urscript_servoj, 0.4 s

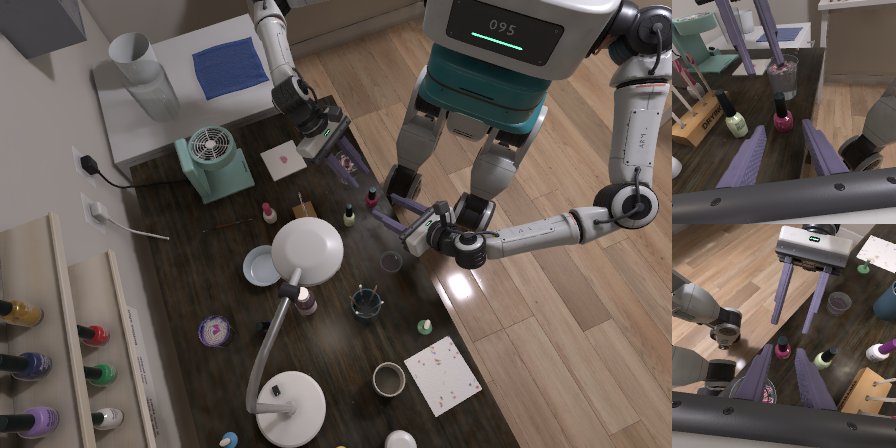R joints 47 68 -55 115 -77 66 -45, 394 -176 112, 1 61 -79, 99 -13 -9, 34. L joints 58 24 -82 77 -56 55 -83, 409 -89 49, -30 -81 -50, -94 34 0, 54. Torso joints 325. Base. Camera 858 41 994, -34 -22 -91, -46 89 -4
servoj([0.8241, 1.1790, -0.9668, 2.0001, -1.3396, 1.1536, -0.7819]) # right
rq_move(187) # right
servoj([1.0168, 0.4131, -1.4371, 1.3412, -0.9722, 0.9567, -1.4505]) # left
rq_move(147) # left
set_torso([0.325])
set_base([0.000, 0.000, 0.0000])

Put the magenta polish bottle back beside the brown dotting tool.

servoj([0.7721, 1.1444, -0.9757, 1.9769, -1.3519, 1.1023, -0.9712]) # right
servoj([1.0173, 0.4116, -1.4367, 1.3393, -0.9716, 0.9574, -1.4506]) # left
set_base([0.000, 0.000, 0.0001])
